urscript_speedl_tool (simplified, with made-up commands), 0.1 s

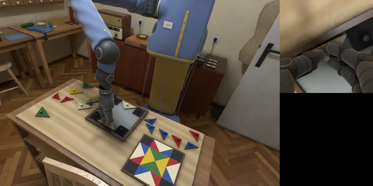R -112 602 550, 0 100 -1, -47 0 88, 2, tips 0 -14 177, 15 9 177, -15 13 179. Base. Camera 663, 6 60 80, 100 -9 0

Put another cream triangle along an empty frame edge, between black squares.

speedl(in_tool([0.000, 0.000, 0.000, 0.00, 0.00, 0.00]), a=5)
rq_move(255)
set_thumb([0.000, 0.000, 0.000])
set_index([0.000, 0.000, 0.000])
set_middle([0.000, 0.000, 0.000])
set_base([0.000, 0.000, 0.00])
